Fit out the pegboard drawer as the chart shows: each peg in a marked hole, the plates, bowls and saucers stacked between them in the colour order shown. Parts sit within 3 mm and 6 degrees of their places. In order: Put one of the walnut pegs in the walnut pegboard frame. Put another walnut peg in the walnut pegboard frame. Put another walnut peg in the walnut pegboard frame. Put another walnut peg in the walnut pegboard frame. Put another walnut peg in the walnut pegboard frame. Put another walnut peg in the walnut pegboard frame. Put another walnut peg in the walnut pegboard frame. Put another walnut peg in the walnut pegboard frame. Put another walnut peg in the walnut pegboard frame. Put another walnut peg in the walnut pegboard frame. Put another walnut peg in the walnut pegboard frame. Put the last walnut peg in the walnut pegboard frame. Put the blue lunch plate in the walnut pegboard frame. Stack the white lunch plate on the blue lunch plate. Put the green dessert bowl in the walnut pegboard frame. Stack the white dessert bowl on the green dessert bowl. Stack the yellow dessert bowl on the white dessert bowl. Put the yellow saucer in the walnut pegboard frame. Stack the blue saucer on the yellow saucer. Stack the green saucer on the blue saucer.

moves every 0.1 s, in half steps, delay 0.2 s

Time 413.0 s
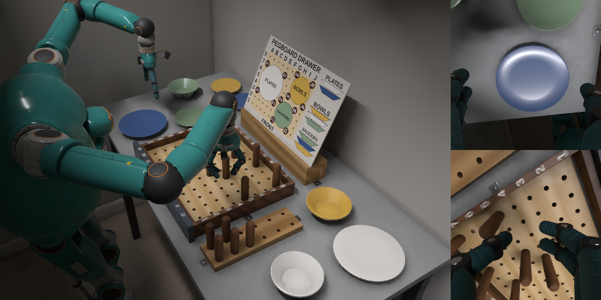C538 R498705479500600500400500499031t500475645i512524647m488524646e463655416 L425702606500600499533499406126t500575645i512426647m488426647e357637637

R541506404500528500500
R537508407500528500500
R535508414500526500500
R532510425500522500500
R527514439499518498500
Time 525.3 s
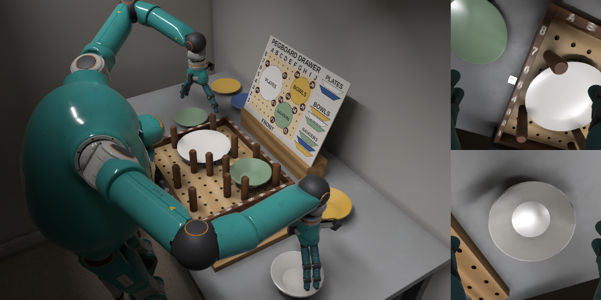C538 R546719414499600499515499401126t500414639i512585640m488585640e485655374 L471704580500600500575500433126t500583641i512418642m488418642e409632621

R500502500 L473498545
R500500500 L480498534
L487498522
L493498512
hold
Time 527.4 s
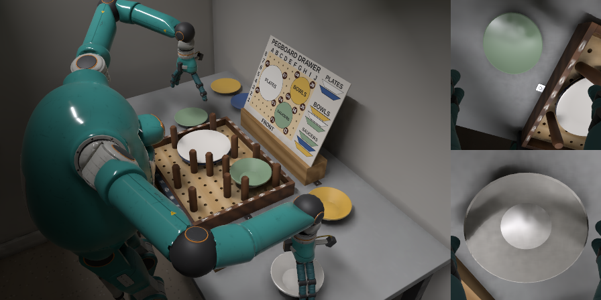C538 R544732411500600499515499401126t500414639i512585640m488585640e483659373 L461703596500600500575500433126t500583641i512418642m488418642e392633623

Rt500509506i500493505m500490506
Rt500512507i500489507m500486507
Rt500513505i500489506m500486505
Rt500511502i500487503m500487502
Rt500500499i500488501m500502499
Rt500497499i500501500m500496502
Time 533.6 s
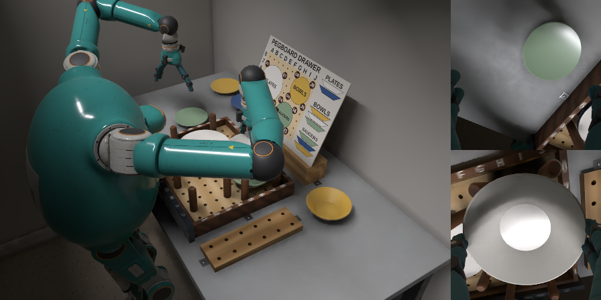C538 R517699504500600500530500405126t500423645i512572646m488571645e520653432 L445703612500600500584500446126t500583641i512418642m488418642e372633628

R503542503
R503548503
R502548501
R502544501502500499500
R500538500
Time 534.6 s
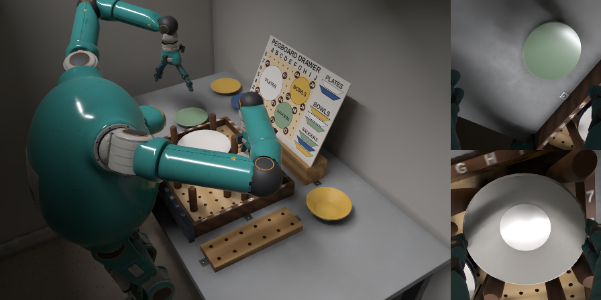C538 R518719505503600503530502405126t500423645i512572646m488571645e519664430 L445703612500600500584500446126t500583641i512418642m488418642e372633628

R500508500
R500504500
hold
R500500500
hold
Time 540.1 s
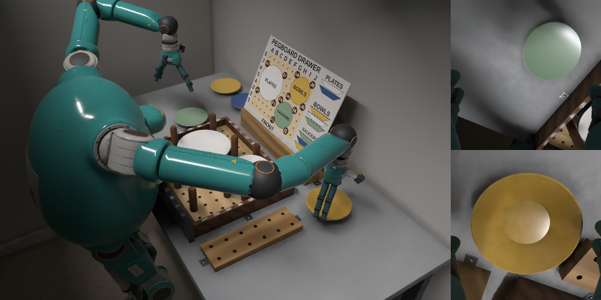C538 R577729475499600499449499414126t500414639i512585640m488585640e519667431 L445703612500600500584500446126t500583641i512418642m488418642e372633628

R498510501
hold
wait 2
Rt500510506i500490506m500492505
Rt500513507i500487507m500489507
Rt500513505i500487505m500489506
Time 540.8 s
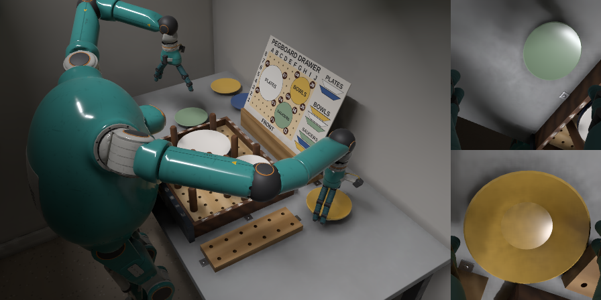C538 R577732475499600499449499414126t500414639i512585640m488585640e519669431 L445703612500600500584500446126t500583641i512418642m488418642e372633628

Rt500510502i500487502m500488503
Rt500502500i500501500m500494501
Rt500498500i500500501m500500501
Rt500503502i500498502m500499501
Rm500498502
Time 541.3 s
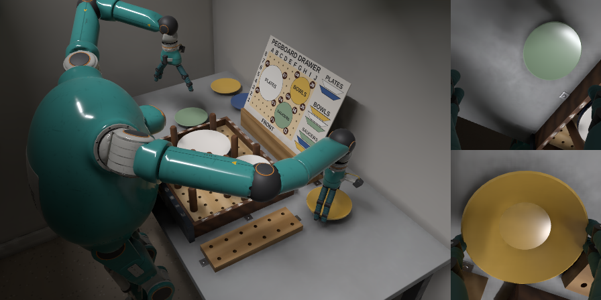C538 R577733475499600499449499414126t500425644i512573645m488573645e519669431 L445703612500600500584500446126t500583641i512418642m488418642e372633628

Rt500510504i500491502m500492502
R499502498m500492502
R499502496t500509504i500492502
Rm500494502
R499500498t500509504
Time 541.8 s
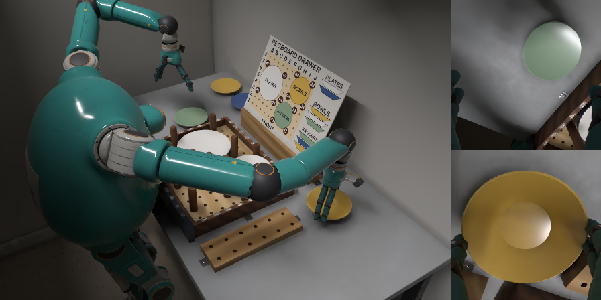C538 R577732475499600499449499414126t500424645i512573646m488573646e519669431 L445703612500600500584500446126t500583641i512418642m488418642e372633628

R499496498i500494502
R499490498
R502480499
R501470502
R499462502
R498454501500502500500
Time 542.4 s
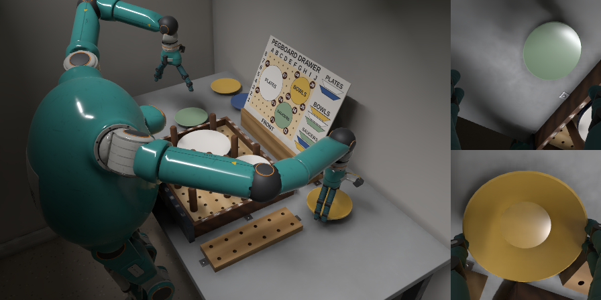C538 R577730475499600499449499414126t500424645i512573646m488573646e519668430 L445703612500600500584500446126t500583641i512418642m488418642e373633628

R496444501
R492438502500502500500
R485432506500504500500
R478430510500504500500
R466432513500504500500
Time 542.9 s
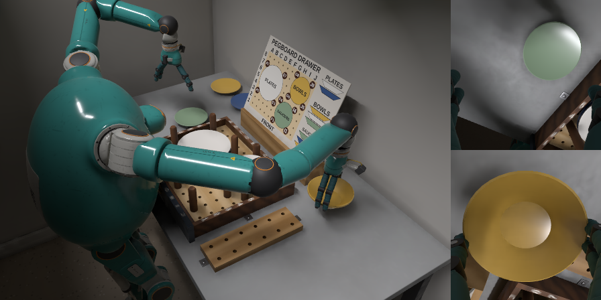C538 R576718475499600499448499415126t500424645i512573646m488573646e519662429 L445703612500600500584500446126t500583641i512418642m488418642e372633628

R455440516499506502500
R446450521501506502500
R438466525500506500500
R427480530500506500500e493486481
R418490534500506500500e494490487
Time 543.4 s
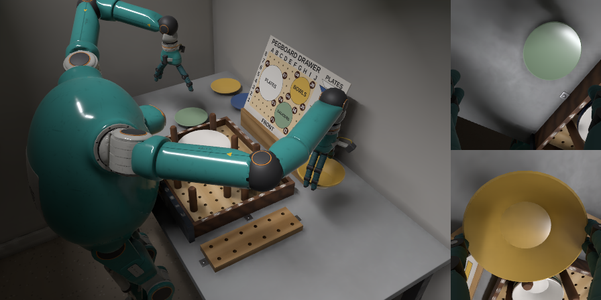C538 R566701479499600500444499417126t500424645i512573646m488573646e518655425 L445703612500600500584500446126t500583641i512418642m488418642e372633628

R414496542501506502500e499496498
R417498553501506502500e506500513
R422500564501506502500
R430496572500506500500
R444496577500508500500i500492502m500495501
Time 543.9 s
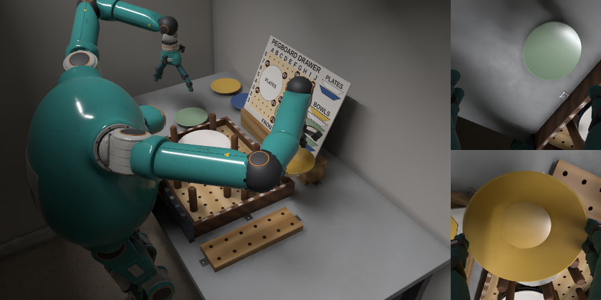C538 R544699490499600499439499421126t500424645i512573646m488573646e517653423 L445703612500600500584500446126t500583641i512418642m488418642e373633628

R456498582
R467498579501506502500
R476498573
R482498563500504500500
R484498550500504500500
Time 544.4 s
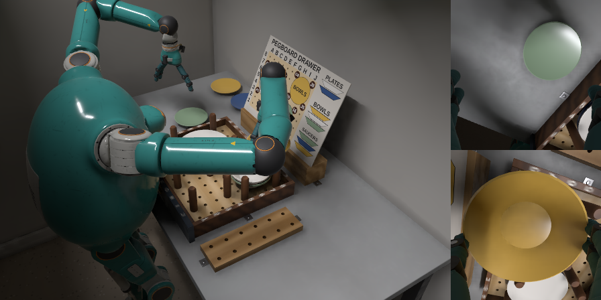C538 R530698511499600500435499424126t500424645i512573646m488573645e521654440 L445703612500600500584500446126t500583641i512418642m488418642e372633628

R488498539
R491500529
R494500518502502499500
R496498509
hold
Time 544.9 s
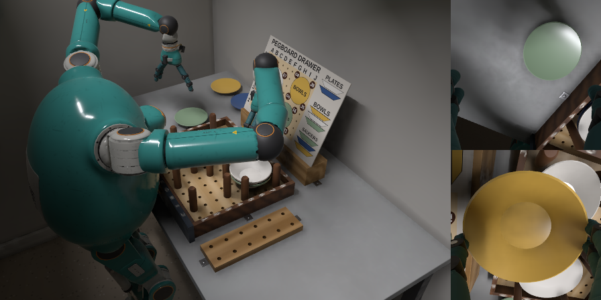C538 R527698524498600499433498426126t500424645i512573645m488573645e521655452 L445703612500600500584500446126t500583641i512418642m488418642e372633628

hold
hold
B499501497
B497505487
R500498500 B495510472
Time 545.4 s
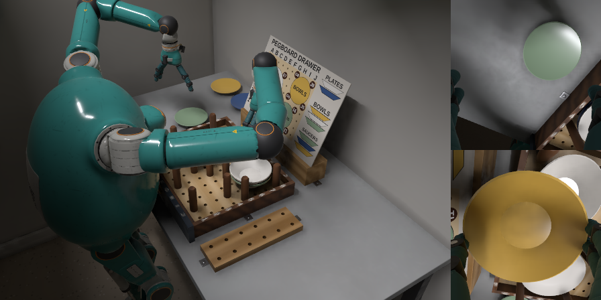C538 R526698525499600500432499427126t500424645i512573645m488573645e521655453 L445703612500600500584500446126t500583641i512418642m488418642e372633628

B492515458
R499498502498500499500 B490520446
B488523437
B487525430
B487527427
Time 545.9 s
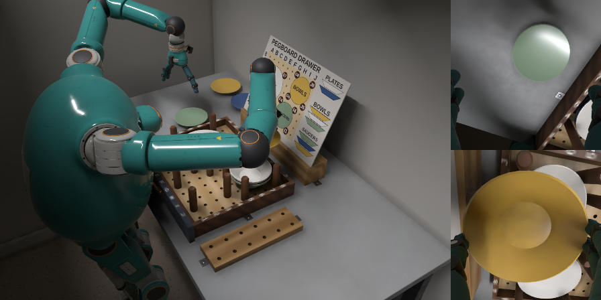C538 R523698514499600500424499435126t500424645i512573645m488573645e510655444 L453703610500600500577500436126t500583641i512418642m488418642e382633634

R500498500 B487527427
B488526430
B489523436
B490520445
B492515457
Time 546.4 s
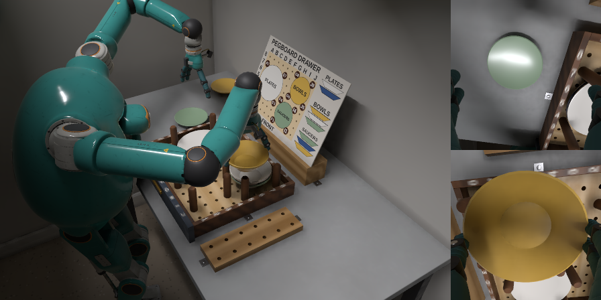C538 R511698492499600500409499458126t500424645i512573645m488573645e480654428 L469703603500600500558500418126t500583641i512418642m488418642e408633645

B494511470
B497505484
hold
hold
hold
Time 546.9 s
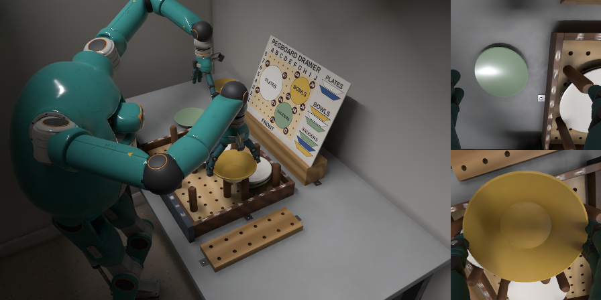C538 R503698482499600500404499471126t500424645i512573645m488573645e462654422 L476703598500600500545500411126t500583641i512418642m488418642e422633648

hold
hold
hold
hold
R503498503t500508503i500491503
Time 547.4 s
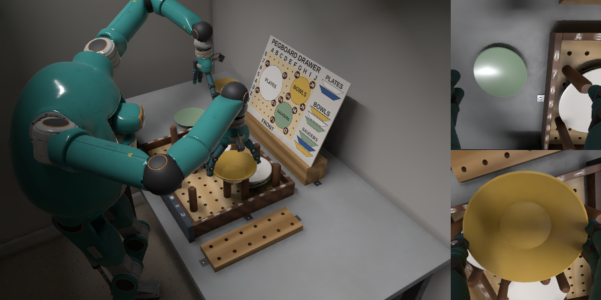C538 R503698482499600500404499471126t500424645i512573645m488573645e463654422 L477703598500600500545500411126t500583641i512418642m488418642e422633648

R504498507
R508498514
R512500522
R517500531
R520498536
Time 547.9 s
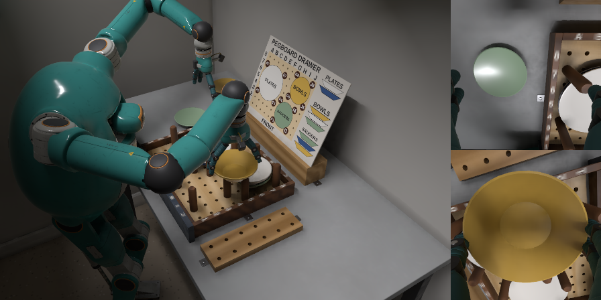C538 R504698483499600500404499471126t500424645i512573646m488573645e463654424 L477703597500600500545500411126t500583641i512418642m488418642e422633648

R526498545
R530500552500498500500
R532506558
R532512558
R527524547
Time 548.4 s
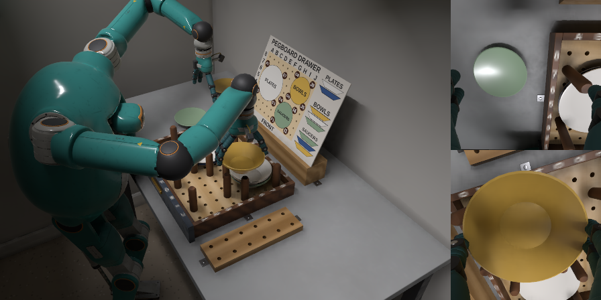C538 R510699494498600500404498471126t500424645i512573646m488573645e468654436 L477703597500600500545500411126t500583641i512418642m488418642e422633648

R519532534499498498500
R511536520
R505534511
R503526503
R501514502
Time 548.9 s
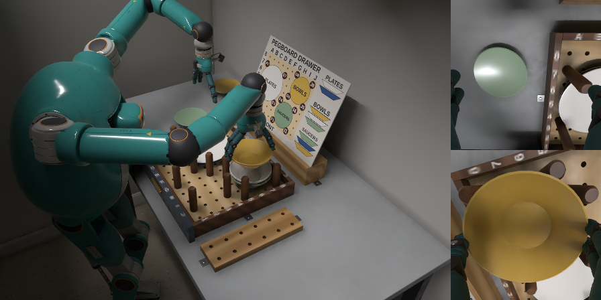C538 R517706505498600499405498469126t500424645i512573646m488573645e471656449 L477703597500600500545500411126t500583641i512418642m488418642e422633648

R500506500
hold
hold
hold
R499500498
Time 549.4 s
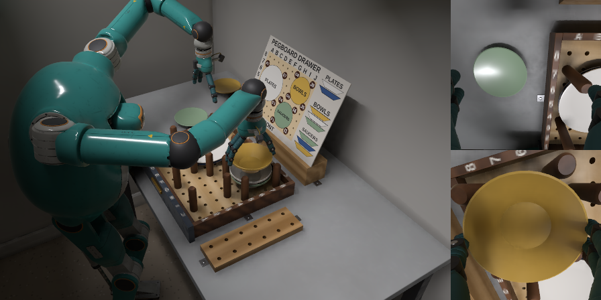C538 R517710505499600499405499469126t500424645i512573646m488573645e471659449 L477703597500600500545500411126t500583641i512418642m488418642e422633648

R499506498
R501516498
R501524498
R499526498
R498524501
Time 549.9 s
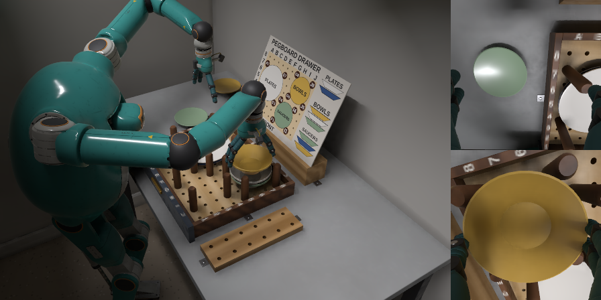C538 R517712505499600499405499470126t500424645i512573646m488573645e470660449 L477703597500600500545500411126t500583641i512418642m488418642e422633648

R500520500
R500516500
R500510500
R500506500
R500502500
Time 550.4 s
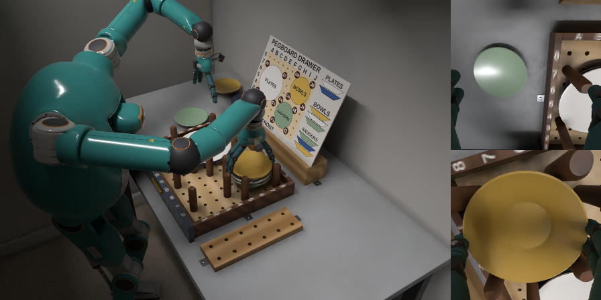C538 R517718504499600499405499470126t500424645i512573646m488573645e470663449 L477703597500600500545500411126t500583641i512418642m488418642e422633648

hold
hold
Rt500504502i500495502m500498501 L503502510t500503498i500497498m500497498
Rt500501500i500500501m500500501 L506504521500498500500
R500490500t500499499i500502500m500502500 L508508539500494500500t500503498m500497498
R500480500t500497498i500503500m500503500 L513512557500492500500
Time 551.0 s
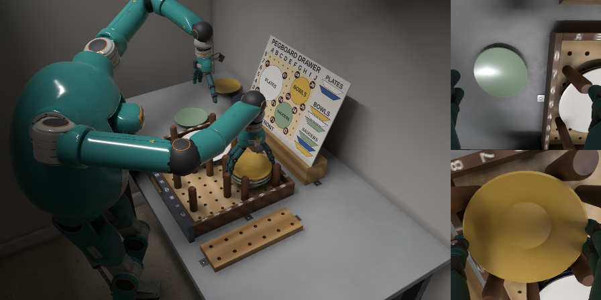C538 R517719504499600499405499470126t500424645i512573646m488573645e470663449 L477703598500600500545500411126t500583641i512418642m488418642e422633648

R499466498t500496498i500504499m500504499 L519518578500490500500
R498456494t500493496i500508496m500508496 L523520593500488500500
R498456478t500496498i500506497m500505497 L524522603502488499500
R497464457t500497498i500504497 L524522603502488501500
R493474434i500501499 L526522605502486501500
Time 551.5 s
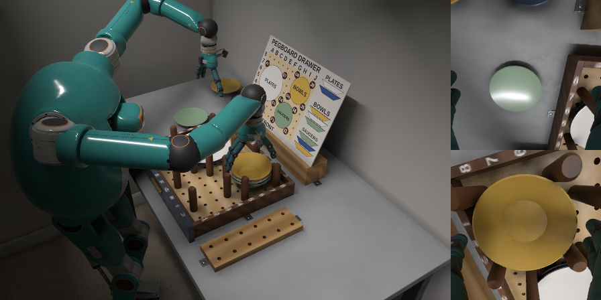C538 R517712504499600499405499469126t500420643i512578645m488579644e470660448 L481706615500600500552500415126t500586639i512415640m488415640e416635651

R486482417502500499500 L526522605502486499500
R471488408 L526524605502488499500
R456490406 L526524603502488499500e515506496
R447492409 L524526597502488499500
R439492411 L524526591502488499500
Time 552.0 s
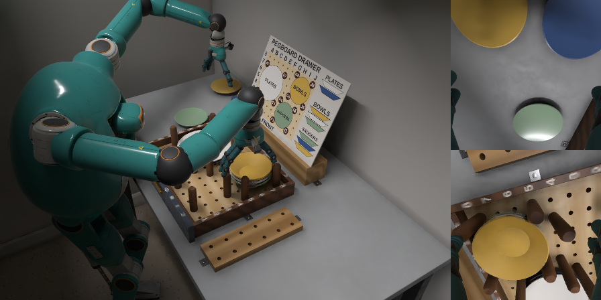C538 R513705486500600500405500470126t500417641i512582642m488582642e466657430 L488713644499600500562501422126t500586639i512415640m488415640e416638652

R434496414 L519530578502488499500
R432494417501500502500 L515528564502490499500
R433494421 L510528545502494499500
R437496428 L507530527502496499500
R446496436501500502500 L503524512
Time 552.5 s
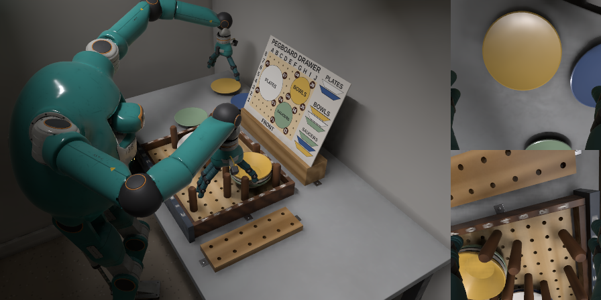C538 R497704462500600500405500469126t500417641i512582642m488582642e451655405 L494720667499600501570501429126t500586639i512415640m488415640e424643650

R453496446 L501516504
R462496458 L500508500
R470498467
R481498476
R490500486
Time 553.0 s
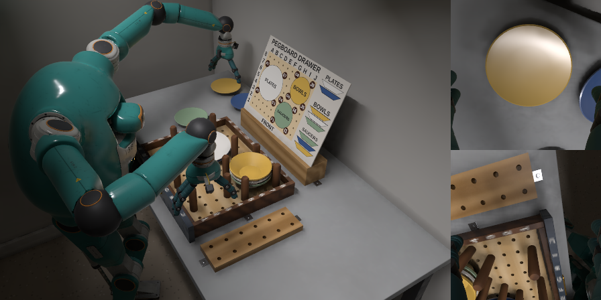C538 R482702446500600501405500469126t500417641i512582642m488582642e434652391 L495726670499600501572502430126t500586639i512415640m488415640e426646649

R497500495
hold
hold
L504506499
L508514498
R500500500 L506528498
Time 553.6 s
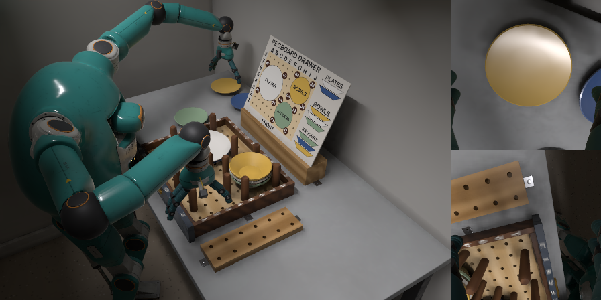C538 R479702443500600500405500469126t500417641i512582642m488582642e430650389 L495726670499600501571502430126t500586639i512415640m488415640e426646649

L504538499
L501542502
L500538500
L500532500
L500524500
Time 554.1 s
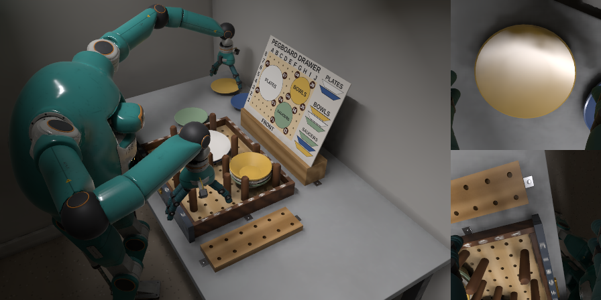C538 R479702443500600500405500469126t500417641i512582642m488582642e430650389 L496733670499600501572502430126t500586639i512415640m488415640e429650648

L500516500
L500510500
hold
hold
hold
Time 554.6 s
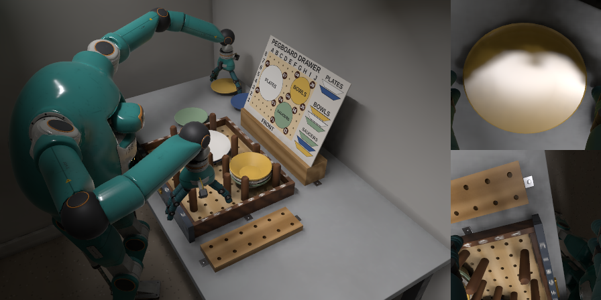C538 R479702443500600500405500469126t500417641i512582642m488582642e430650389 L496739670499600501572502430126t500586639i512415640m488415640e431653648

Lt500489506i500509505m500510505
Lt500486506i500513506m500513506
Li500513506m500512506
Lt500492502i500511503m500509503
Lt500503499i500499500m500507502
Lt500501500i500500501m500509502
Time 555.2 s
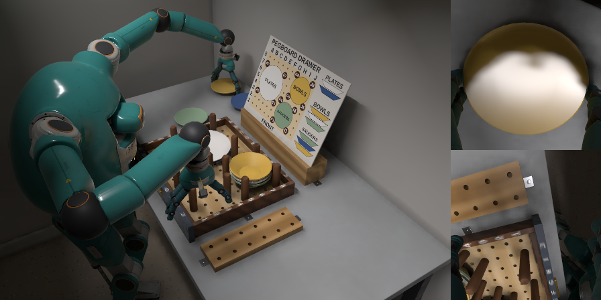C538 R479702443500600500405500469126t500417641i512582642m488582642e430650389 L496740670499600501572502430126t500575644i512424645m488424645e430653648

Lt500498501i500500501
Lt500492504i500506503m500509502
Lt500491505i500507503m500509502
L498500501t500492504
Li500504502m500509502
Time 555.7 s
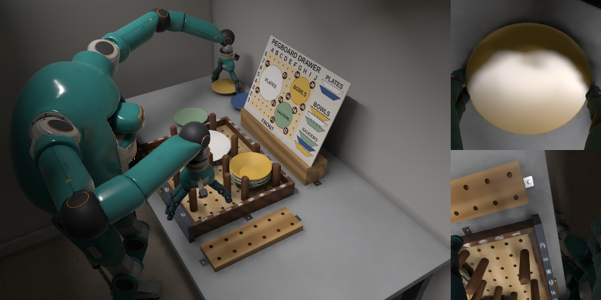C538 R479702443500600500405500469126t500417641i512582642m488582642e430650389 L496739670499600501572502430126t500577644i512426646m488428645e431653648

Lt500492503
L499500502
L498496501
L500488500500500500500
L500478500
L501468498
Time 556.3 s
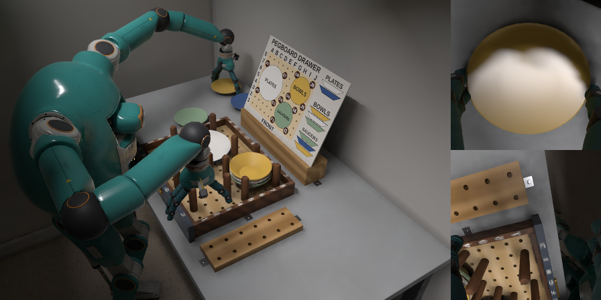C538 R479702443499600500405500469126t500417641i512582642m488582642e430650389 L495739670499600501572501430126t500578644i512427647m488429645e430653648

L500460492
L500454484
L499452473
L497452457e484464502
L495454443
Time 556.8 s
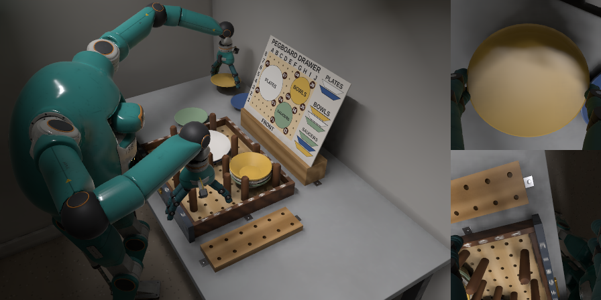C538 R479702443500600500405500469126t500417641i512582642m488582642e430650389 L495729668499600501572501430126t500577644i512427647m488429645e427648649

L493456429
L493458419
L492464409
L491470403
L491472397
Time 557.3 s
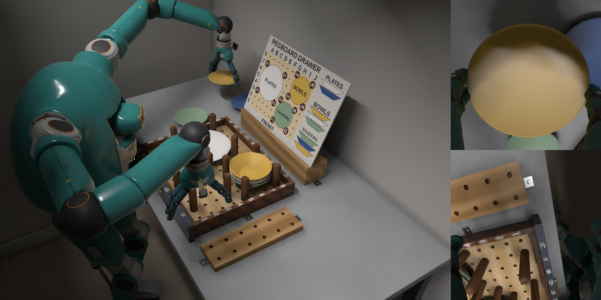C538 R479702443500600500405500469126t500417641i512582642m488582642e430651388 L494718650500600501572501430126t500577644i512427647m488429645e422640650

L491476397i500503500
L491478397
L490480395
L490482395e528484482
L490484395
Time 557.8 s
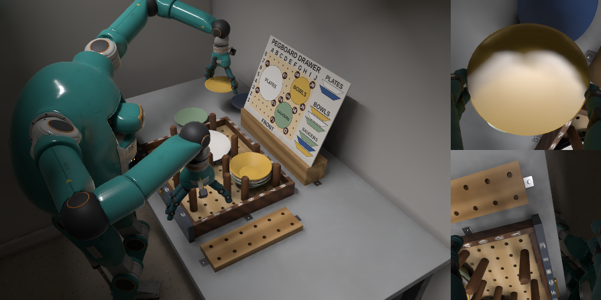C538 R479702443500600500405500469126t500417641i512582642m488582642e430651388 L491711622499600502571502430126t500577644i512427646m488429645e423637649

L492486392
L490488395
L490488395
L490488395
L490490395e552488455
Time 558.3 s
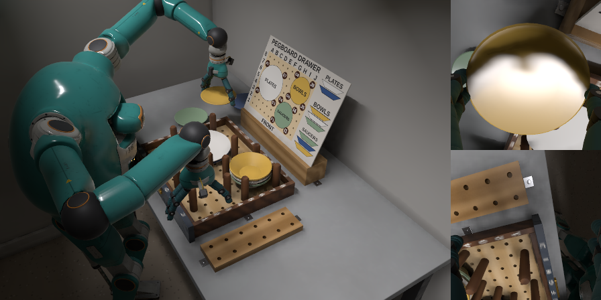C538 R479702443500600500405500469126t500417641i512582642m488582642e430651388 L488707594499600501572502430126t500577644i512427646m488428645e433634642

R500500500502500499500 L490492393498500499500e552484449
L492492392
L490492395
L490490395500500500500
L490492395
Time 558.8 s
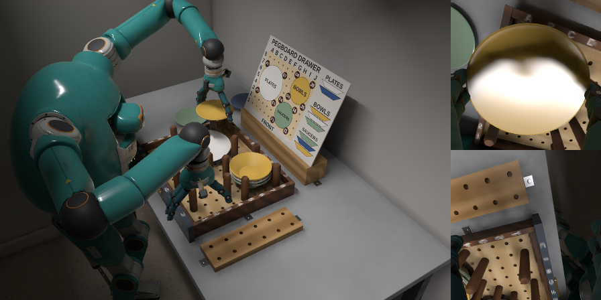C538 R479702443500600501405500469126t500417641i512582642m488582642e430651388 L486705565499600501572501430126t500577644i512427646m488428645e448632629

L492494392
L492494392e543492414
L490496395e536492412
L490498395e531496409
L490498395e527500406
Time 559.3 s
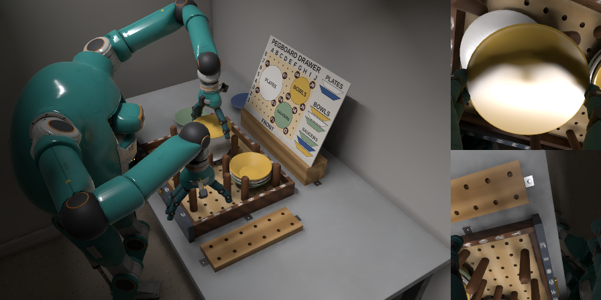C538 R480702443500600501405500469126t500417641i512582642m488582642e430651388 L483703536499600501572502430126t500577644i512427646m488428645e461630608

L491500397e520502406
L490502401
L490506409
L491510422
L495512435
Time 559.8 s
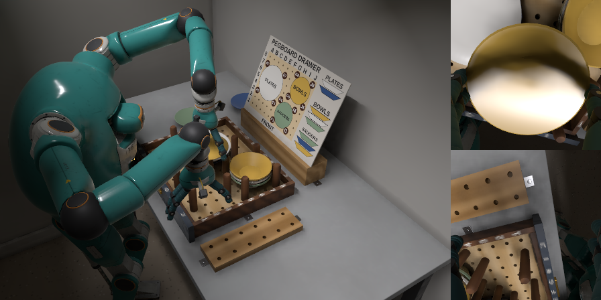C538 R480702443500600501405500469126t500417641i512582642m488582642e430650388 L480704509498600502572502430126t500577644i512427646m488428645e468630582

L497516451
L497522466
L497522480
L500516492
L500510500
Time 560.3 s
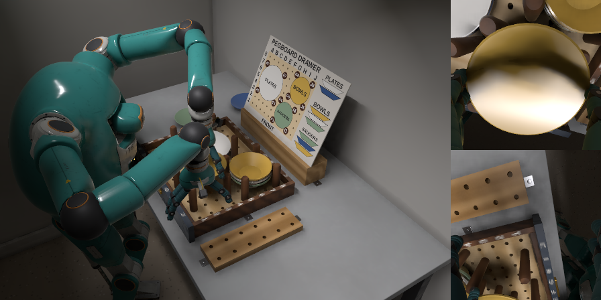C538 R479702443500600501405500469126t500417641i512582642m488582642e430651388 L479708494499600501572502430126t500577644i512427646m488428645e469634567

hold
L500500500499500498500
hold
L500498500
L498498501
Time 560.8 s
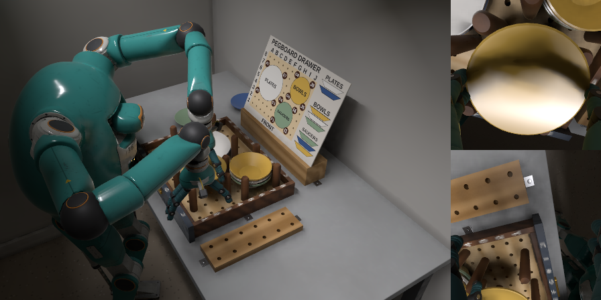C538 R480702443500600501405500469126t500417641i512582642m488582642e430651388 L479710494499600501572501430126t500577644i512427646m488428645e469636566

L496498501503500495500
L492500500
L486500502
L486510504
L492522502
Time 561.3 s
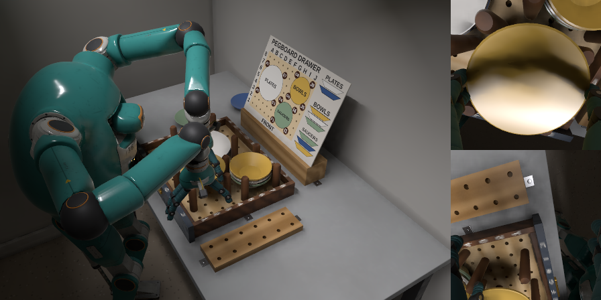C538 R479702443500600501405500469126t500417641i512582642m488582642e430651388 L478710494502600502572500430126t500577644i512427646m488428645e469635565

L496536501
L498546501
L500548500
L500544500
L500538500
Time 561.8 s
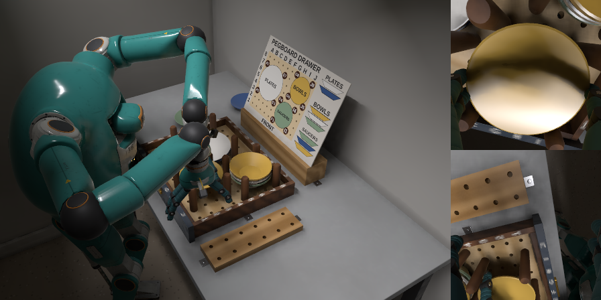C538 R479702443500600501405500469126t500417641i512582642m488582642e430651388 L476719495502600502572501430126t500577644i512427646m488428645e470638565

L500534500
L500530500
L500528500
L500520500
L500516500
